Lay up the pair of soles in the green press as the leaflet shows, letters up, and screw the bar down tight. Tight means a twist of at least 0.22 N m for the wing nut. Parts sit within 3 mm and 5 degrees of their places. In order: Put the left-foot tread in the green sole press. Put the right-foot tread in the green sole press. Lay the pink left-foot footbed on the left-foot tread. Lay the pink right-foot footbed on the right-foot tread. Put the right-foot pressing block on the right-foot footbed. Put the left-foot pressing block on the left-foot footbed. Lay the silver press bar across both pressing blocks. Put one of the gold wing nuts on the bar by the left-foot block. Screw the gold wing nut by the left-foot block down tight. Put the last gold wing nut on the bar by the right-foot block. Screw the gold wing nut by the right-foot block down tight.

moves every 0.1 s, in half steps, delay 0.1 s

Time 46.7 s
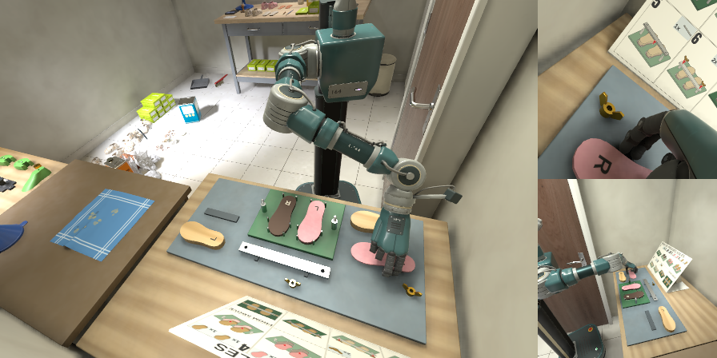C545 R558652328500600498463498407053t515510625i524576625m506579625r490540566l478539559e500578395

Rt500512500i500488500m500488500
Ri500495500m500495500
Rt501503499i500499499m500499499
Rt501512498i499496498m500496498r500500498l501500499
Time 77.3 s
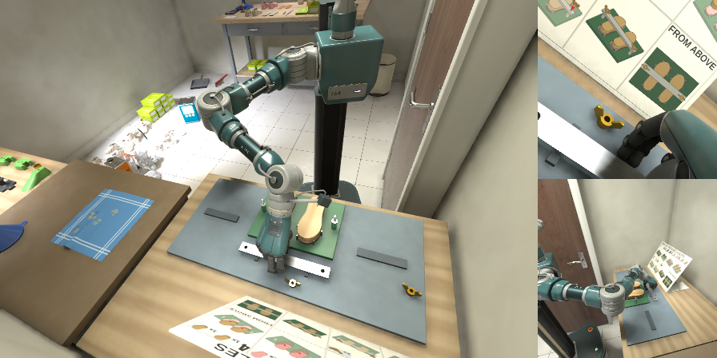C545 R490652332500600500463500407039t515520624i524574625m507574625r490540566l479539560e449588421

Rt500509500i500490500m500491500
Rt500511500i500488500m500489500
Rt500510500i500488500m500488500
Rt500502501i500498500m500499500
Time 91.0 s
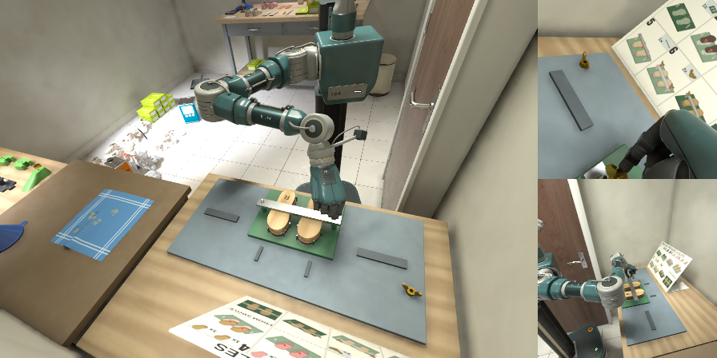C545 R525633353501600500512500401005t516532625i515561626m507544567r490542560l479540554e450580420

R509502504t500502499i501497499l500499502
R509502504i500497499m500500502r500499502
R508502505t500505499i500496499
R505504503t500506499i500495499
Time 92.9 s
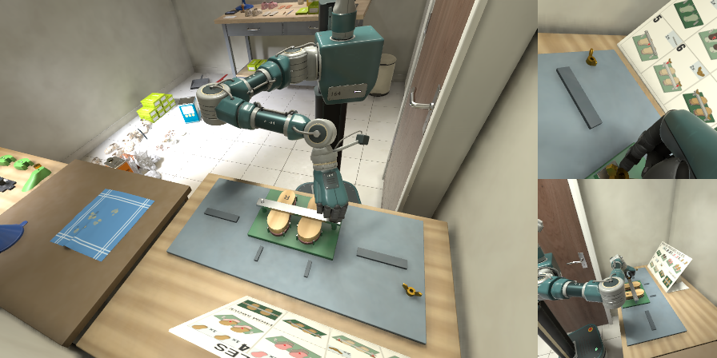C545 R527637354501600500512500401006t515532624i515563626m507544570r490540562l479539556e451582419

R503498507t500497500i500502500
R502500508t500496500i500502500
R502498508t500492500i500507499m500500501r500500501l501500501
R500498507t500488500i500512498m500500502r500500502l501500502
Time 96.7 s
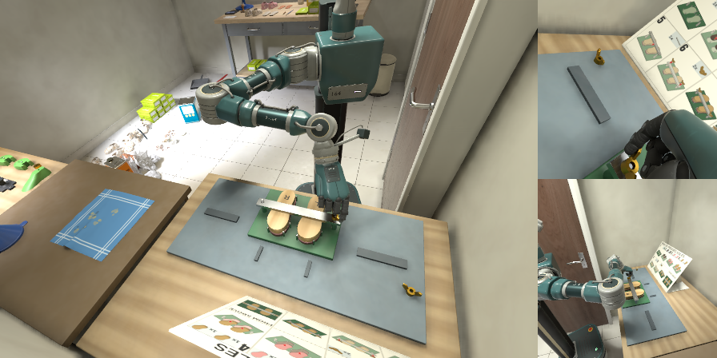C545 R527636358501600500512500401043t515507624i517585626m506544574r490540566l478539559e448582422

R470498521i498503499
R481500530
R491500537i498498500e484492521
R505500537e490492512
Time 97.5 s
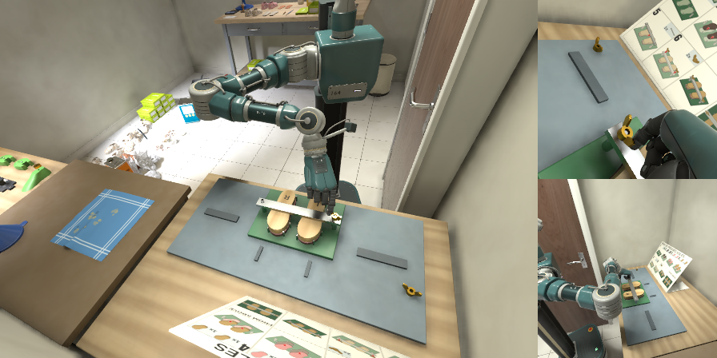C545 R524636368501600500511500401045t515507624i513590625m506544574r490540566l478539559e445581425

R539500492
R531500477
R522500469i502500500
R507502467i502502500
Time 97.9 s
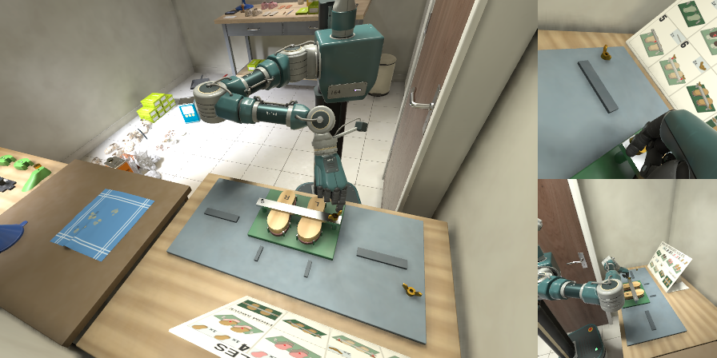C545 R530636365501600500512500401041t515507624i514581626m506544574r490540566l478539559e450582420

R493502467i501504500
R477500473i500506500
R469500482i500507499
R464498496i499506499
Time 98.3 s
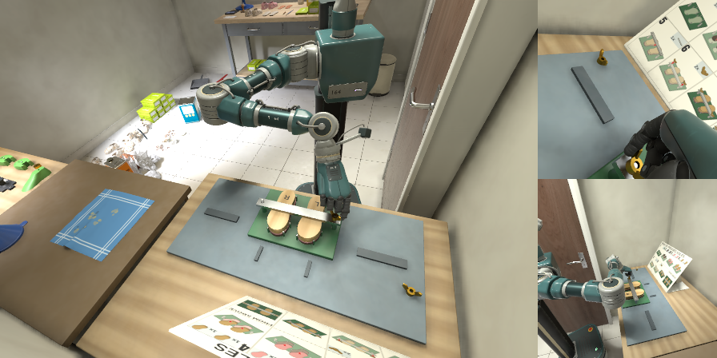C545 R528637359501600500512500401042t515507624i516583626m506544574r490540566l478539559e449582421

R467498507i499505499
R473498520i498503500
R481498530
R492498538i498498500
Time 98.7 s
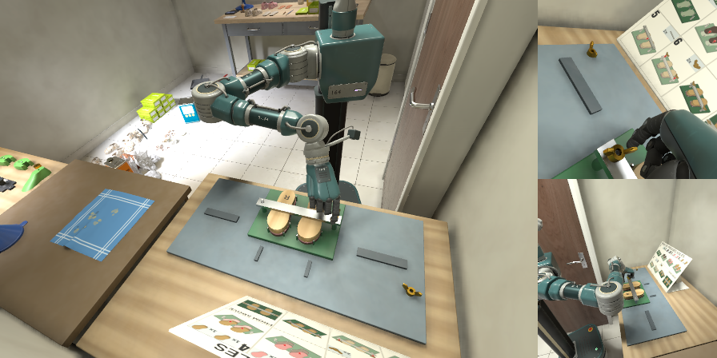C545 R522637361501600500512500401046t515507624i516591625m506544574r490540566l478539559e445582426

R506500539i499496500
R521500535i499494500e504494498
R530500524i500493500
R537498512i501493501
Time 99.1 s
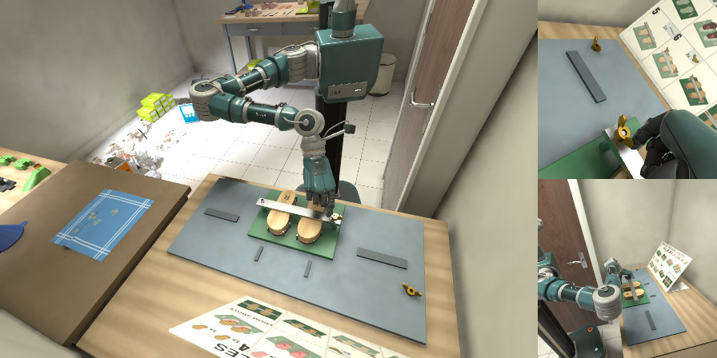C545 R523637367501600500512500401046t515507624i513591625m506544574r490540566l478539559e444582426

R541498503i502493501
R538500489
R531500477
R518500469i502501500
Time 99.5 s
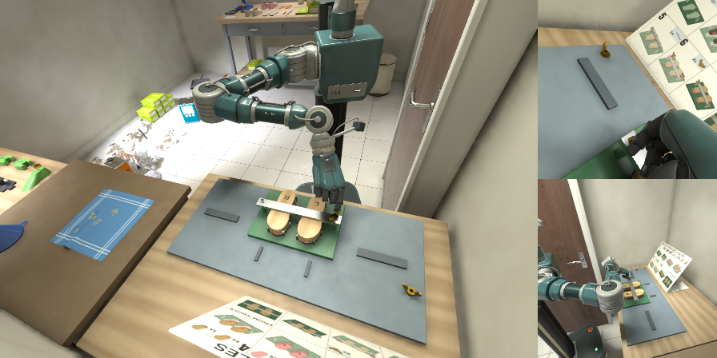C545 R529637366501600500512500401041t515507624i514582625m506544574r490540566l478539559e449582421

R506502466i502503500
R487502468i501504500
R477500473i500506500
R469498485i499506500
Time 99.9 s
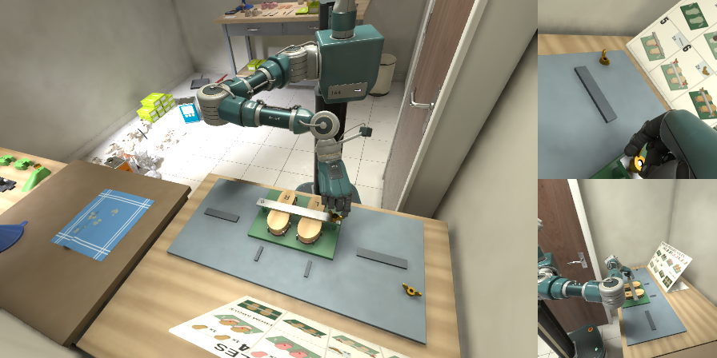C545 R529637360501600500512500401041t515507624i516582626m506544574r490540566l478539559e450582420

R466498497i499506500
R466500512e474496529
R470500521i498503500e477494528
R482498531i498500500
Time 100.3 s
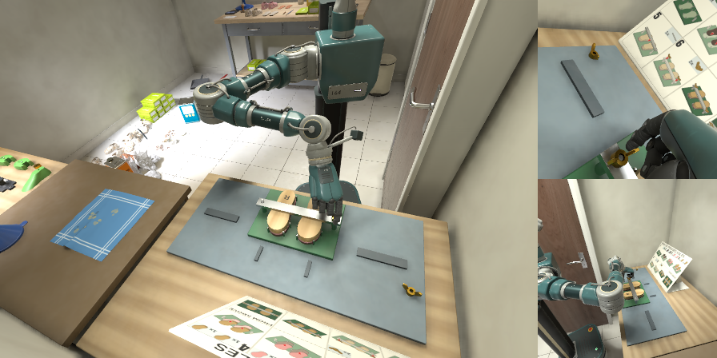C545 R523637360501600500512500401045t515507624i516590626m506544574r490540566l478539559e445582425

R493498536
R510498537i499496500
R521500535i500494500
R531500525i500493500
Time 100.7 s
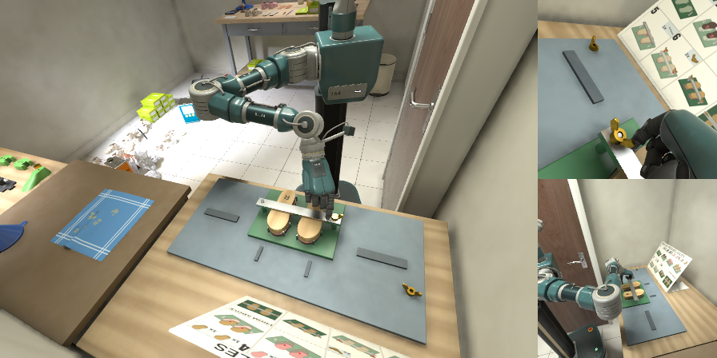C545 R522637366501600500512500401046t515507624i514592625m506544574r490540566l478539559e444582427

R537498512i501493500
R540498500i502494500
R539500487
R530500476
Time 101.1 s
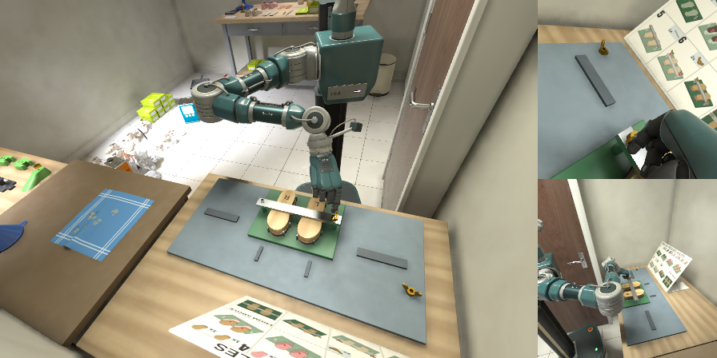C545 R528637368501600500511500401042t515507624i514583625m506544574r490540566l478539559e448582422

R517500466i502502501
R501502465
R487502468i501505500e503494499
R477500476i500505500
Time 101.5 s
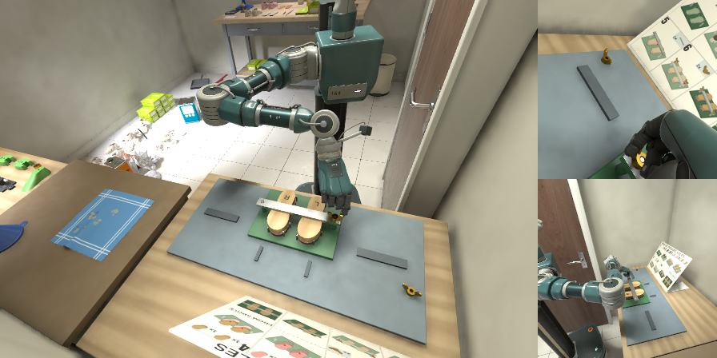C545 R530637361501600500512500401041t515507624i516582626m506544574r490540566l478539559e451582419

R469498485i500506500
R465498499i499505500
R466500512i498504499
R475500524
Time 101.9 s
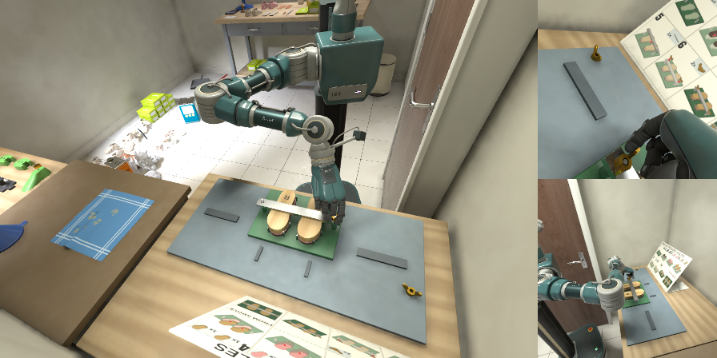C545 R524637359501600500512500401044t515507624i517588626m506544574r490540566l478539559e447582423

R487498532
R495498523i498498500
R500498512i499496500
Ri499494501
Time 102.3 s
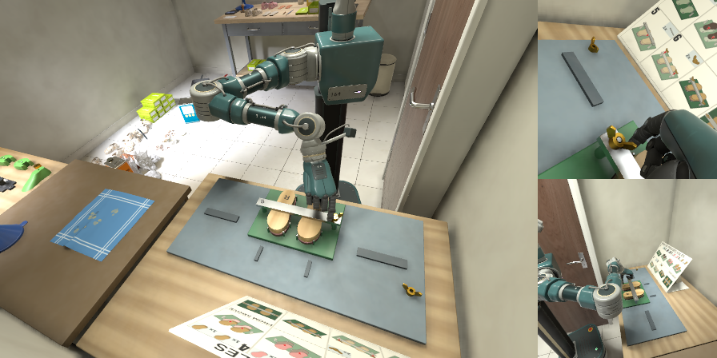C545 R521637363501600500512500401046t515507624i515592625m506544574r490540566l478539559e444582427

Ri500493501
Ri500493501
Ri500493500
Ri500493500
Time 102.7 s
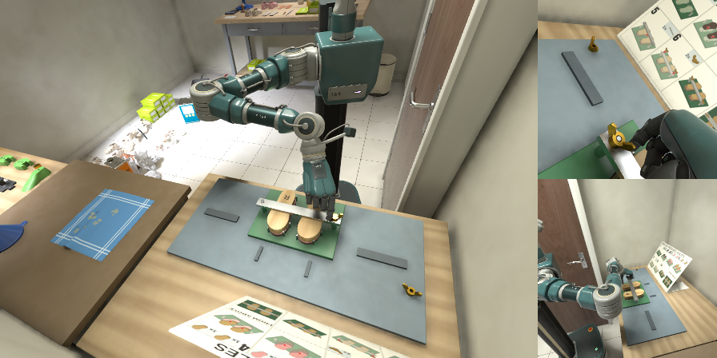C545 R521637363501600500512500401045t515507624i514589625m506544574r490540566l478539559e444582427

R502500504
R503500509i501494500
R504500512
R504500512i501494501
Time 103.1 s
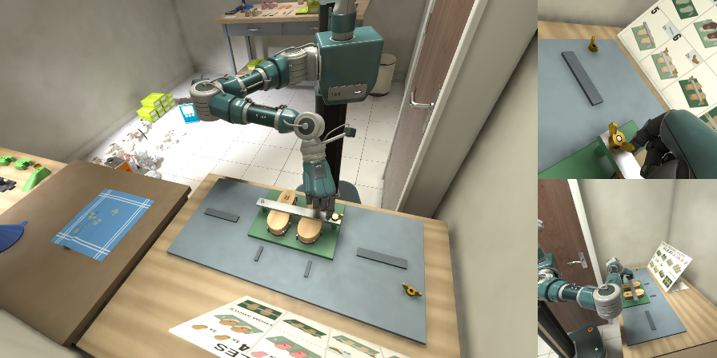C545 R521637364501600500512500401044t515507624i514588625m506544574r490540566l478539559e444582427

R505502510i501493501
R507502512
R507500512i501491500
R509500513502498501500
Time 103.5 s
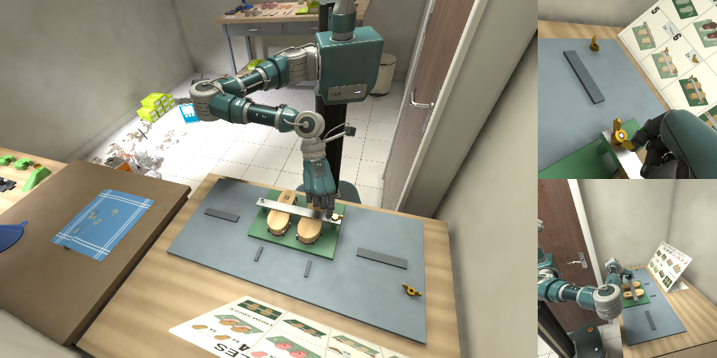C545 R521637365501600500512500401045t515507624i514589625m506544574r490540566l478539559e444582427

R509502513i502490500
R510502514i502489500
R510500514
R513500513i502487501
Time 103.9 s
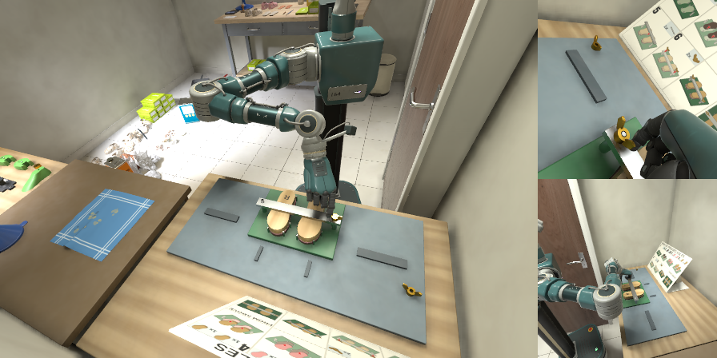C545 R522637366500600500512500401045t515507624i514590625m506544574r490540566l478539559e444582427

R513500513i503486501
R516500512i503485501
R516500512i504484501
R517500514i504483501
